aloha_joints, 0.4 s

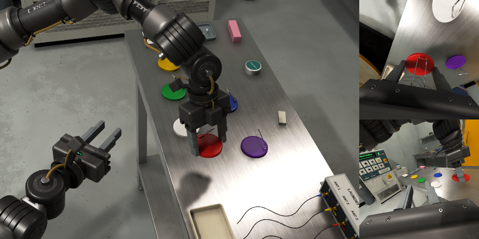R joints 84 4 -83 94 -12 1 -95, 474 260 158, -3 100 -8, 100 3 0, 33. L joints -53 143 48 73 -63 29 101, 655 402 89, 26 -10 -96, 44 90 2, 68. Torso joints 555. Camera 922 -295 948, -31 61 -73, 87 50 5
[-0.932, 2.499, 0.838, 1.274, -1.105, 0.511, 1.763, 0.62, 1.473, 0.067, -1.451, 1.639, -0.205, 0.024, -1.663, 0.30, 0.555]

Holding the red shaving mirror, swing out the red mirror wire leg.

[-1.088, 2.474, 0.922, 1.255, -1.036, 0.345, 1.989, 0.53, 1.472, 0.067, -1.451, 1.639, -0.205, 0.025, -1.664, 0.30, 0.556]
